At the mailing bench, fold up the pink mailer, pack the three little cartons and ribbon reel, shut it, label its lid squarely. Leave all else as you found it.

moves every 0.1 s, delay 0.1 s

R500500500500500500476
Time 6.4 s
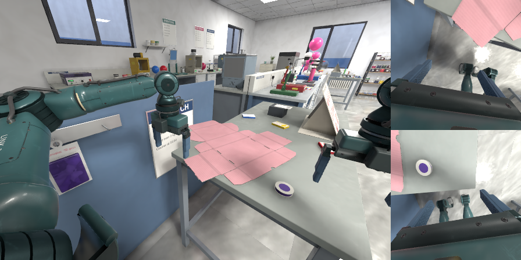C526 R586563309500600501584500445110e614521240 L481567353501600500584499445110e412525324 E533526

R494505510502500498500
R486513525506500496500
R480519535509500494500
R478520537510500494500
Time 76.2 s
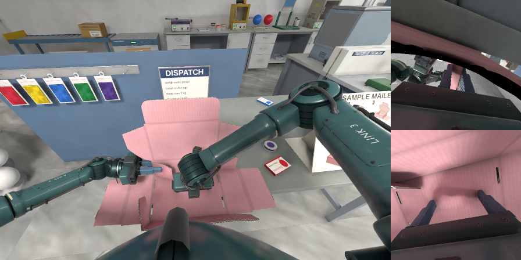C542 R497626314497596527600501509100e564541319 L470612329599505509491509599018e385577263 E494542

L500501501500501500492
L500501500500502500495
L500501499499503500500
L499501498499503500500
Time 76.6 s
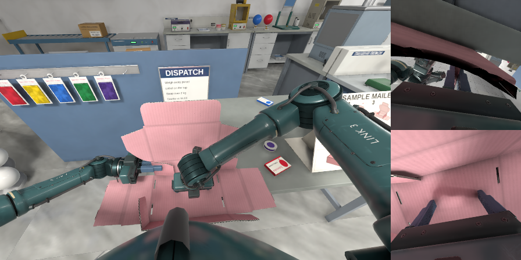C542 R497626314497596527600501509100e564541319 L470612329600505507492508599007e385577264 E494542

L499503498
L499505498
hold
hold
R501501499
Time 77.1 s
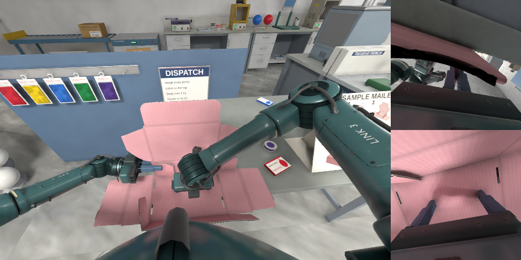C542 R497626314497596527600501509100e564542319 L470612329600505506494508599007e386577265 E494542

R502490499498501500460
R506482499498505503460 L499505498
R510481499496509508460
R515487500494513512463
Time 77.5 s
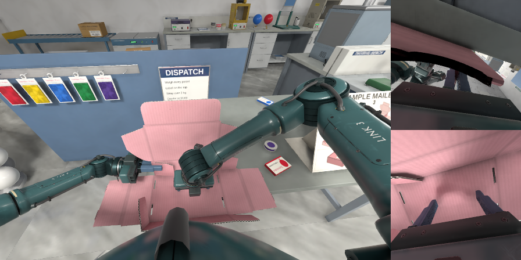C542 R499622313496597525600502506087e567539318 L470612329600504505494508599007e386577264 E494542

R520492500492517515500
R522494499491518517500
R523494500491519518500
R522494500491519518500
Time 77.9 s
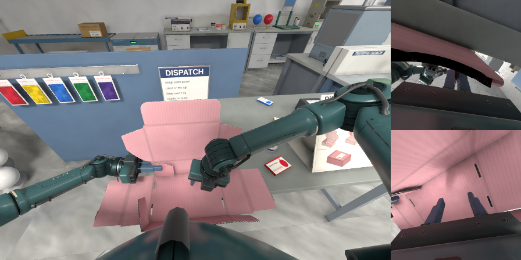C542 R505618313483597518597520486056e588540312 L470612329600504505494508599007e386577264 E494542

R521494500491519517500
R522494500491519517500
R522493501491519517500
R522493502491519517500
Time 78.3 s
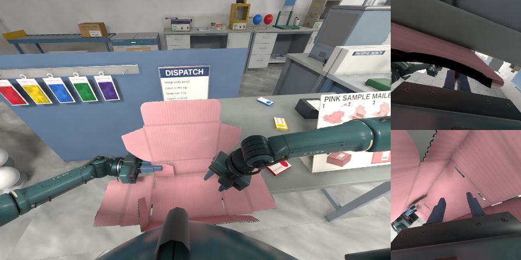C542 R515615313462592513581540456050e610543298 L470612329600504505494509599007e386577264 E494542

R521493502491518517460
R520496503490518517460
R518498505488517517460
R516501508487516518462
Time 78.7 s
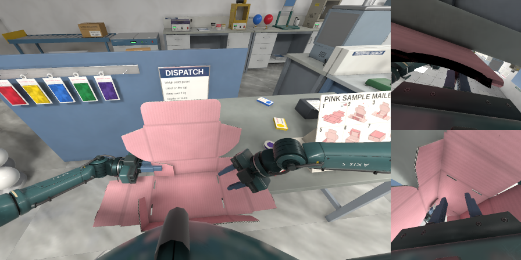C542 R524612314443581514553549431042e624544280 L470612329600504505494509599007e386577264 E494542

R515503510486515518500
R515503511486515518500
R515503511486515518500
R516503511486515518500
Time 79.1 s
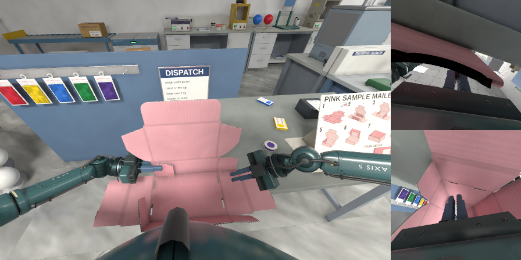C542 R531612317427567515522544413006e629545269 L470612329600504505494509599007e386577264 E494542

R516502511486515518500
R515502511486515518500
R515502513486515518500
R515502515487514517500
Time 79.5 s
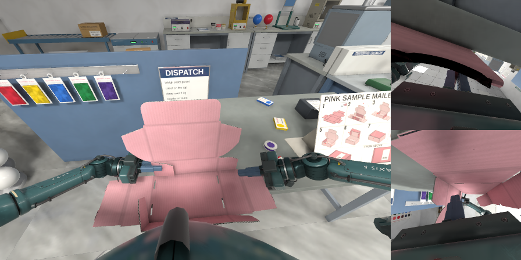C542 R539613322415549520492526404000e630548264 L470612329600504505494509599007e386577264 E494542

R513502519488512515500
R508502530492509511500
R501503538495505506500
R489504532e488512525
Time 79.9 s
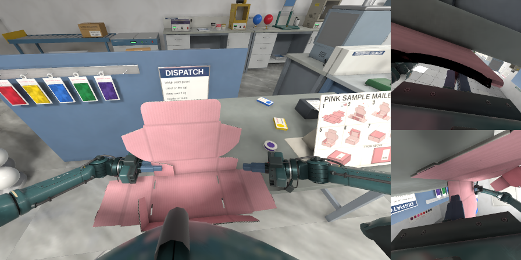C542 R545614332410532530469502405000e629552266 L470612329600504505494509599007e386577265 E494542

R479505520e489510521
R475504501e494507510
R477502483e500503498
R482499469e505499489
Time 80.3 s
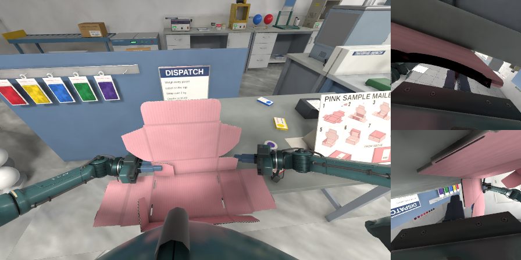C542 R538616340410531530468500405000e625557273 L470612329600504505494509599007e386577264 E494542

R485497463e507499484
R481498463e506500486
R475498467e502504492
R470499478e497510501
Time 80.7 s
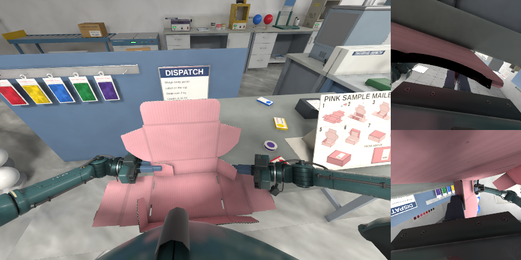C542 R531615326410531531467500405000e627556268 L469612329600504505495509599007e386577264 E494542

R466499490e492516509
R466500501e487519516
R469501509e485517520
R473502515e484514522
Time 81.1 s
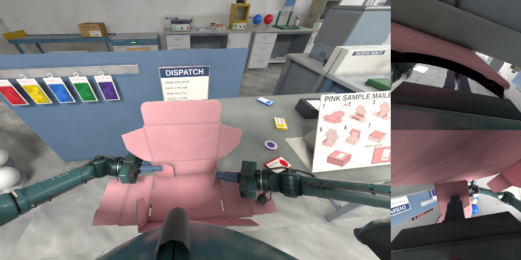C542 R517615321410531531468500405000e625562271 L470612328600504504495509599007e386577265 E494542

R479502514e486509519
R501500502
R524499488
R537499482
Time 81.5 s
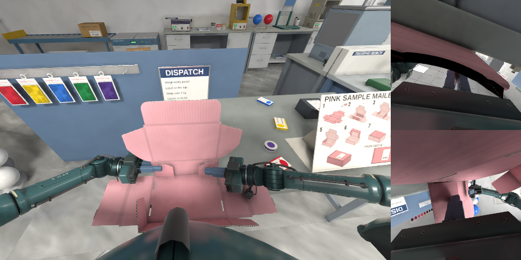C542 R510615325410531530468500405000e620566277 L470612328600504504495509599007e386577264 E494542

R538498484
R539499487
R537499490500500501500
R523500494
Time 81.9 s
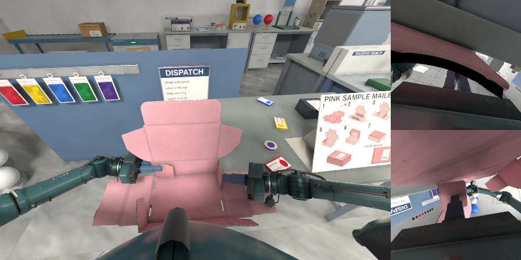C542 R527615318410532531468500405000e628557265 L470612328600504505495509599007e386577265 E494542

R508500498
hold
R500500501
hold
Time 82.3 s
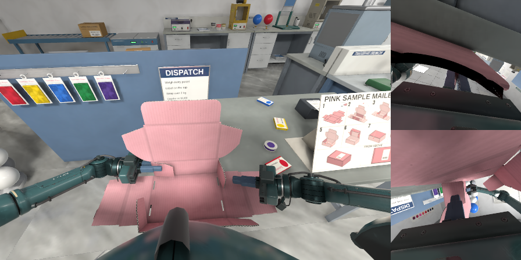C542 R533614316410531531468500405000e630554262 L470612328600504505495509599007e386577265 E494542

R502500498500499500500
R510500486500493501500
R520499472500486502500
R526499465500482502500
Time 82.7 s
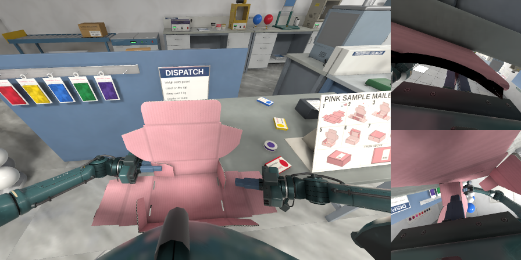C542 R534614314409530527472500404000e631552261 L470612328600504505495509599007e386577265 E494542

R526499463500481503500
R523501463500483503500
R519505461500486502500
R510513458500491501500
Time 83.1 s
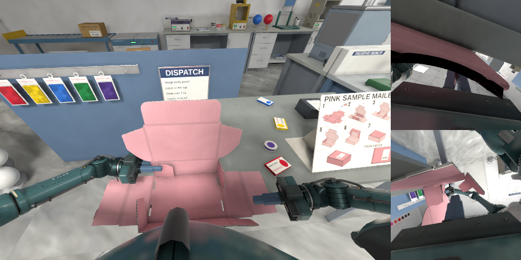C542 R546614297404527501499500400000e633547256 L470612328600504505495509599007e386577265 E494542

R501519457500495501500
R491520460
R484517468
R479507486
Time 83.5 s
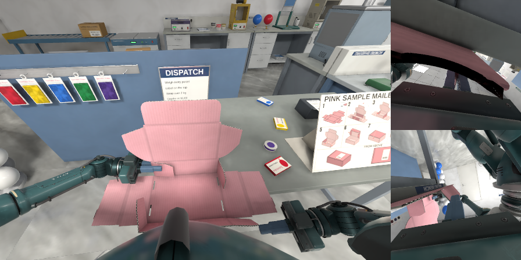C542 R546621281404526494506500400000e633547254 L470612328600504505495509599007e386577265 E494542

R478496505
R483487521
R489482529
R490480532
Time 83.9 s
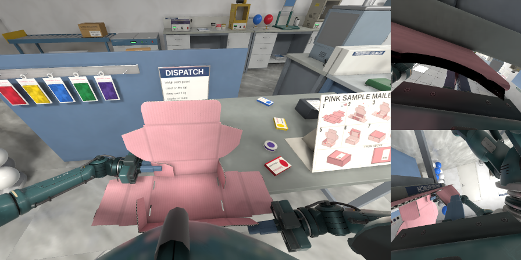C542 R538621281404526494506500400000e632550256 L470612328600504505495509599007e386577265 E494542

R485480531e497502512
R479482529e495506516
R475485523e494508517
R470491513
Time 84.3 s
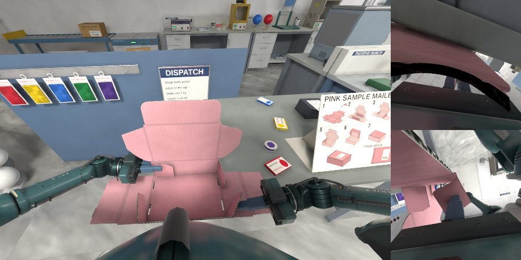C542 R530612295404526494506500400000e631551261 L470612328600504504495509599007e386577265 E494542

R467496504
R468502494
R471506487
R476509482
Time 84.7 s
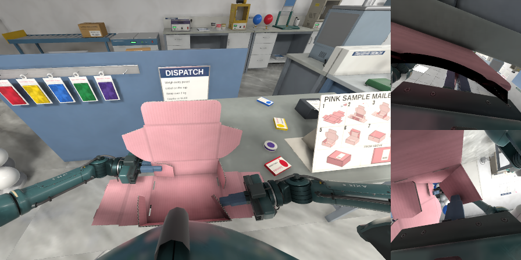C542 R519610296404526494506500400000e628557268 L470612328600504504495509599007e386577265 E494542

R484508484
R503501499
R522494514
R533491520
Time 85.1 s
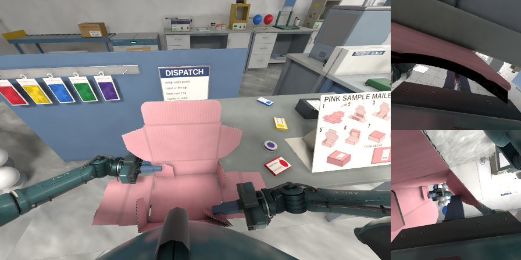C542 R514612292404526494506500400000e626561269 L470612328600504504495509599007e386577265 E494542

R535493517
R537494514
R536495510
R523497506
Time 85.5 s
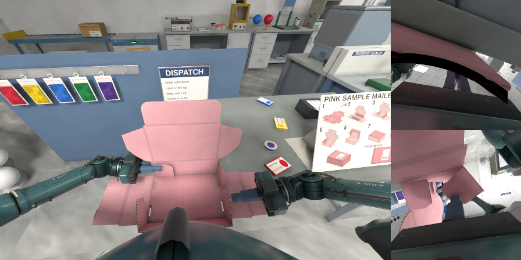C542 R530609299404526494506500400000e630553263 L470612328600504504495509599007e386577265 E494542

R508500502
hold
hold
hold
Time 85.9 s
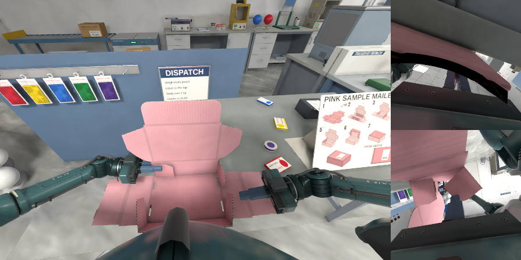C542 R534609299404526494506500400000e631550261 L470612328600504504495509599007e386577265 E494542

R511504501508495494500
R522507501517489489500
R527508502521487487500
R527509502521487487500
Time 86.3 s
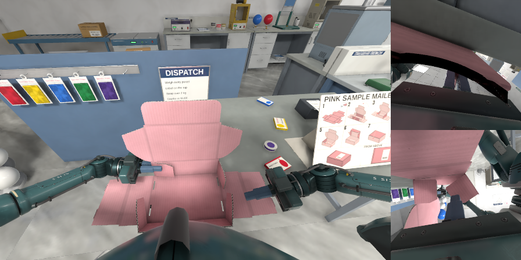C542 R538610300407534491514511402000e632548260 L470612328600504504495509599007e386577265 E494542

R527509503521487487500
R527509503521487487500
R527509503521487487500
R528508503521487486500
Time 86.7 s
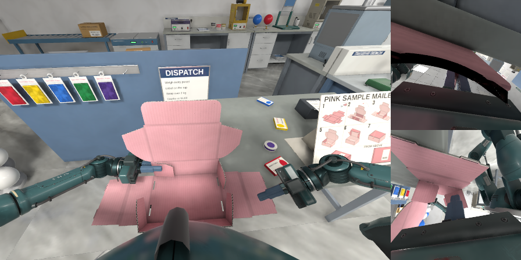C542 R551614301419558489539539417000e633544256 L470612328600504504495509599007e386577265 E494542

R527508503520487487500
R527508504520487487500
R526509504520487487500
R524511504519488488500
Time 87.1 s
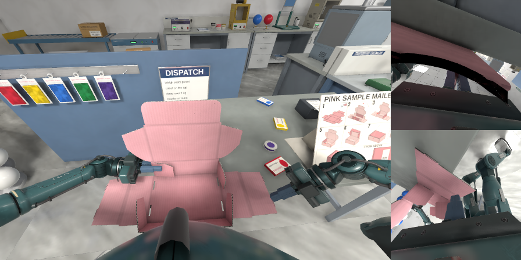C542 R562617302432573494559550437000e634539251 L470612328600504504495509599007e386577265 E494542

R517520502513492492500
R508528499507496496500
R499530498
R492524498501500499500
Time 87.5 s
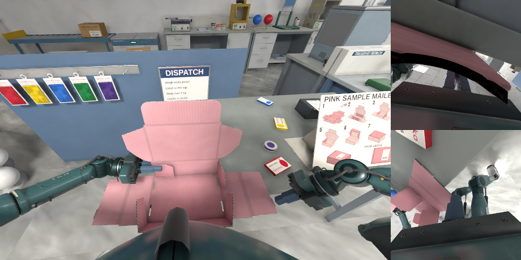C542 R569627303442582502573553457000e634538250 L470612328600504504495509599007e386577265 E494542

R488508499501498499500
R483496499501496499500
R479479500503493500500
R478462504506491501500
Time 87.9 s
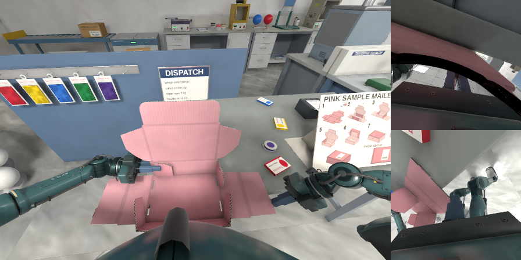C542 R567628302443582502575552460000e634540251 L469612329600504505495509599007e386577265 E494542

R475455507507489502500
R471457510507489502500
R469461510506489501500
R469463509505490500530
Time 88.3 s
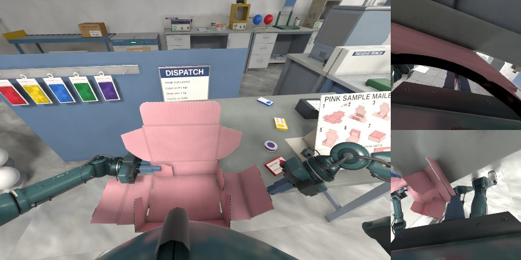C542 R557609305444583501581555479000e634538250 L469612328600504504496509600007e386577265 E494542

R470468507503493498500
R473475507500498494540
R478483505497503490540e492510534
R482488504495508488540
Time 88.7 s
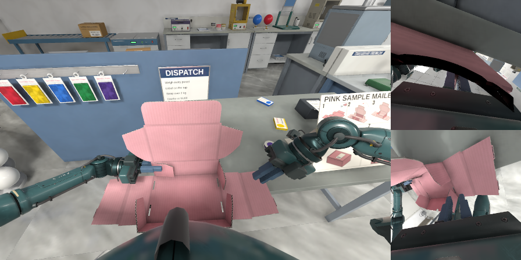C542 R545597308449586499585551486022e632543260 L470612328600503504496509600007e386577265 E494542

R486492502494512488534
R487494500494514489500
R488495499494515489500
R489495499495514490500
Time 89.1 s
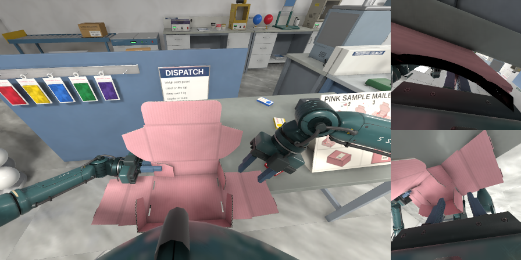C542 R539593308464593499588533467058e627546274 L470612328600503504496509599007e386577265 E494542

R492497502497509494500 L499504504
R496500506 L499503507
R499501510499501500500 L498502512
R499501513 L497502514
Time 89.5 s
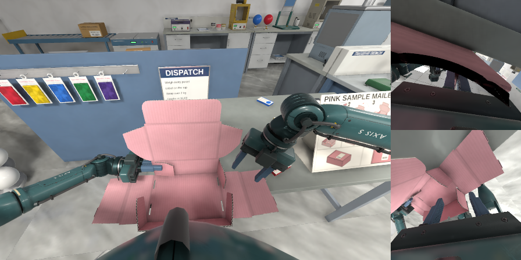C542 R536592309471596499586525456060e622547283 L470612329600504504496510599007e387578266 E494542

R498500514 L497502516
R499500514 L497502516
R499500515 L497502516
R499500514 L497503516e507497512
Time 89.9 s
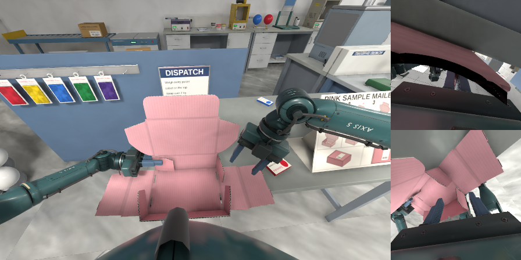C542 R535592315471596498586525456060e620547286 L469612336600503504495510599007e390578269 E494542

R498500512 L498504514
R499501509 L498505511
R499501506 L498505506
hold
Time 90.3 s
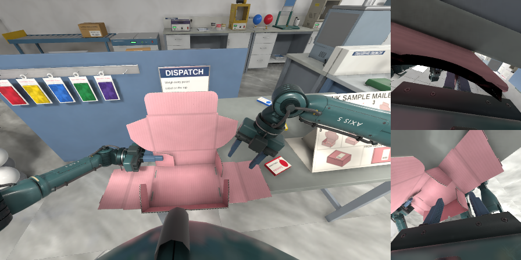C542 R535592320471596498586525456060e618548288 L469612340600503504496510599007e393578273 E494542

hold
R500500500
R502501499500502501460
R513508495496510505460
R524516490491518509460
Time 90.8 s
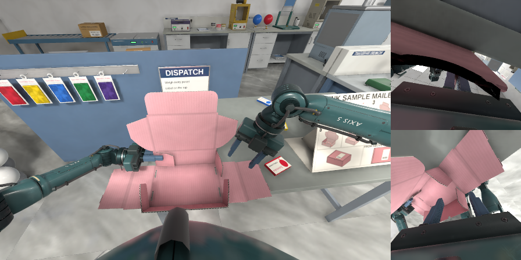C542 R535592320471596498586525456060e618548288 L469612340600503504496510599007e393578274 E494542

R530520487489522512460 L498505502
R530520487490523512462
R530520488490523511500
R530520488489523511500
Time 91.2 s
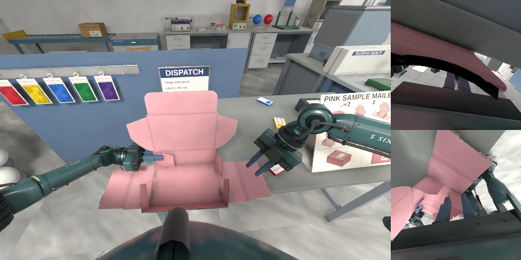C542 R547600315455589497563529429020e629546269 L469612340600503504496510599007e393578274 E494542

R530520488489523512500
R530520488489523512500
R530520489489523512500
R530520490489523511500
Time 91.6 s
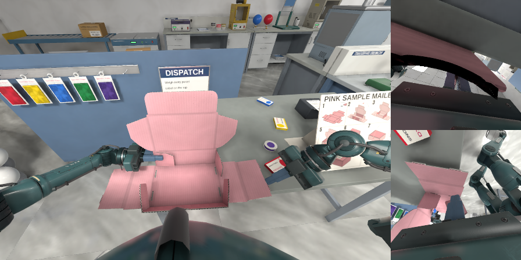C542 R559608310439580501530524408000e634539252 L469612340600503504496510599007e393578274 E494542

R528521491490521511500
R523524492491518510500
R510530495494512508500
R495533498497506506500
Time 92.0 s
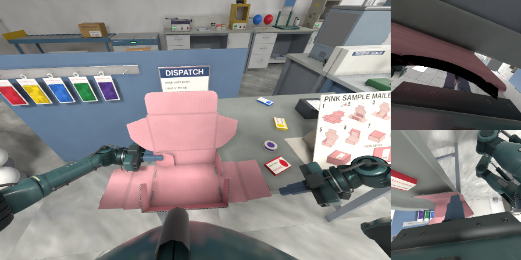C542 R570616306430570510500514401000e634534245 L469612340600503504496510599007e393578274 E494542

R481528499498502504500
R471518499499500502500
R464509499
R461504499
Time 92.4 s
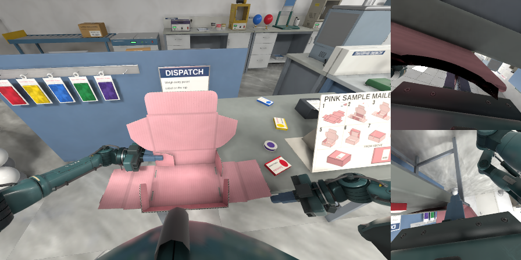C542 R565629305425565512491508401000e634541252 L469612340600503504496510599007e393578274 E494542

R458500500
R453497500
R472492500500499502500
R487484501499499504500
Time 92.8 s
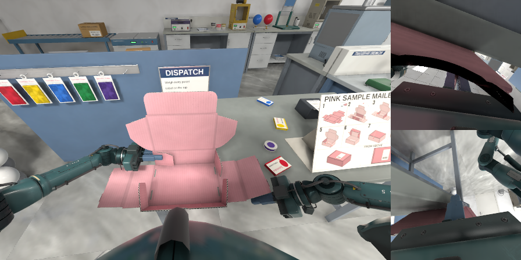C542 R548630305425565512491508401000e632547258 L468612341600503504496509599007e393578274 E494542

R491481508500495504500
R486481515502491503500e496502515
R483481518502490501500
R480480516502490500500
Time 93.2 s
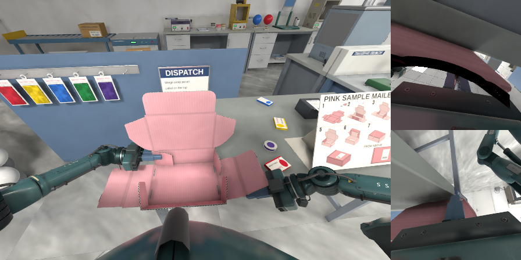C542 R544623307421561508497509400000e632547260 L467612342600504506494508599007e393578274 E494542

R478482512503490497500
R474484510504491493500
R472489507504491489500
R473494503504491486500
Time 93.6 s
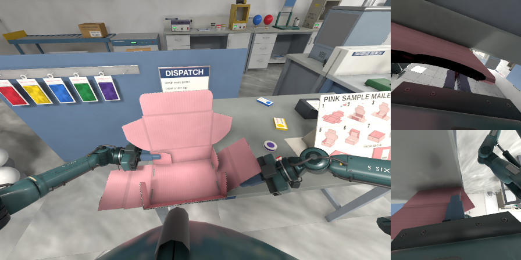C542 R537613313424564504508516402000e630547266 L466612342600504507493508599007e392577273 E494542

R478494502504493484500
R483492500503495483530
R489489499501496484500
R493487499500497485500
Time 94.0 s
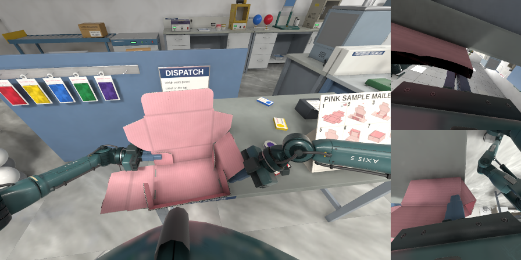C542 R528609313439579503521520404001e626547277 L467612342600504506493508599007e393578273 E494542

R496486497501498487500
R497486495501498489500
R497488494501498490500
R497489494502498490534
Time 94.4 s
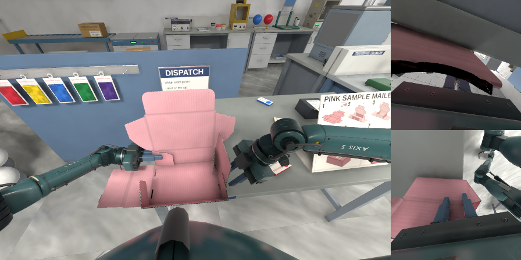C542 R526604311454589502526516405030e621544285 L468612341600503505494509599007e393578273 E494542

R497490494502498491500
R496490493502498491500
R495491494502498492500e484488518
R494491494502497492500e484489518
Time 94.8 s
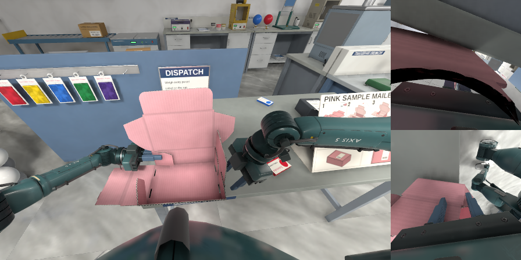C542 R525600308468595503530514406046e616542292 L468612341600502504496510599007e393578274 E494542

R493492495502497493500
R493493495502497493500
R494495497
R496497500501498500500
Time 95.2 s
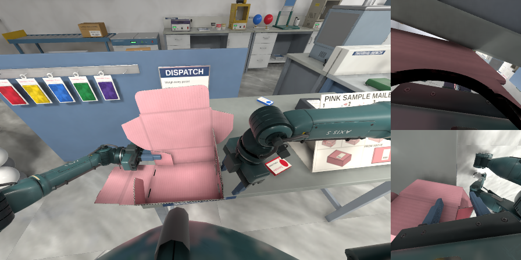C542 R524596305482598505534511407063e609537299 L467611341600501503497510599008e393578274 E494542

hold
hold
R499504501
R501510500
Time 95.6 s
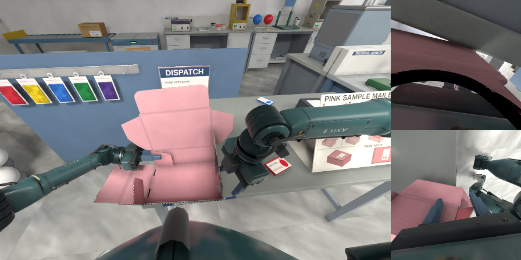C542 R524596305484599505535511407063e608537300 L467611341600501503497510599008e393578274 E494542

R503514500
R503514501
R503515500
R503514500
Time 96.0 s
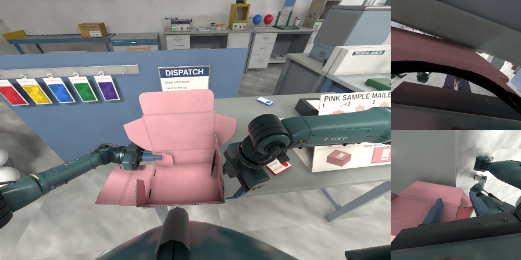C542 R526600305483598506535512407063e610539298 L468611340600505502497508600007e393577274 E494542

R503513501
R503512501
R503511501
R503509500
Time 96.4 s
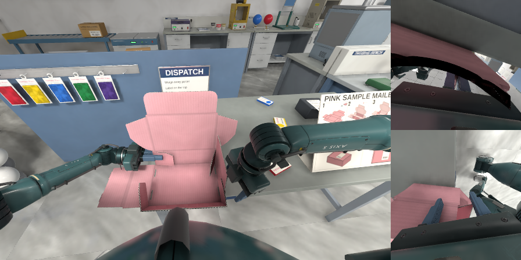C542 R528606305483598506535512407063e611542296 L468612341600505504496509600007e393577274 E494542

R505506500
R508502500
R510500500
R510497500
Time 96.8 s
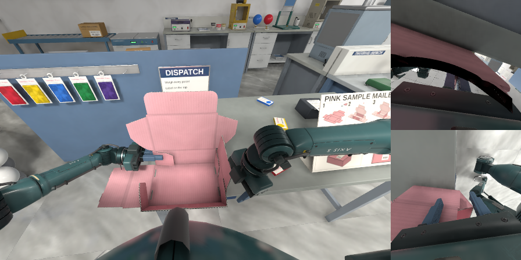C542 R529607305482598506536513407064e614543294 L469612341600505504496509600007e393577274 E494542

R507489501
R503480501
R499477500e500487501
R497480500
